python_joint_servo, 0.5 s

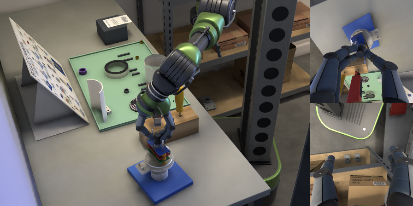R joints 20 -11 38 -22 -58 -30, 115 -245 656, 6 15 -99, 91 40 12, 126, tips 0 -75 146, 12 74 147, -12 74 147. L joints 68 26 72 34 -81 115, 343 730 1041, -4 0 -100, 100 7 -4, 15, tips 0 16 146, 12 -17 147, -12 -14 146. Torso joints 839. Base. Camera 298 1639 1902, 4 -77 -63, -100 -1 -4
right.servo_j([0.351, -0.184, 0.659, -0.382, -1.013, -0.523])
right.gripper.move(0.126)
right.move_thumb(0.000, -0.075, 0.146)
right.move_index(0.012, 0.074, 0.147)
right.move_middle(-0.012, 0.074, 0.147)
left.servo_j([1.193, 0.449, 1.257, 0.597, -1.412, 2.008])
left.gripper.move(0.015)
left.move_thumb(0.000, 0.016, 0.146)
left.move_index(0.012, -0.017, 0.147)
left.move_middle(-0.012, -0.014, 0.146)
torso.move(0.839)
base.move(0.000, 0.000, 0.000)

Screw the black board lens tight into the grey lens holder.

right.servo_j([0.346, -0.185, 0.660, -0.380, -1.014, -0.520])
left.servo_j([1.123, 0.360, 1.393, 0.156, -1.102, 2.902])
left.gripper.move(0.009)
left.move_thumb(0.000, 0.012, 0.145)
left.move_index(0.012, -0.015, 0.147)
